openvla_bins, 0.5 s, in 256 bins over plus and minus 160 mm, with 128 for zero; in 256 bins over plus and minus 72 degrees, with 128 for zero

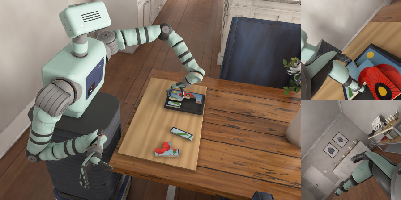R -176 261 858, 68 37 -63, -74 40 -55, 81, tips 13 -10 103, 18 89 104, 3 90 105. L 153 -26 1487, -3 78 63, 97 18 -17, 73, tips 12 5 105, 17 -81 105, 4 -81 105. Base. Camera 1733, 3 -77 -63

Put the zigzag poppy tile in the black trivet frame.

128 128 128 128 128 128 255 128 128 128 128 128 128 128 128 128 127 130 127 132 129 127 184 128 128 128 128 128 128 128 128 128 128 128 128
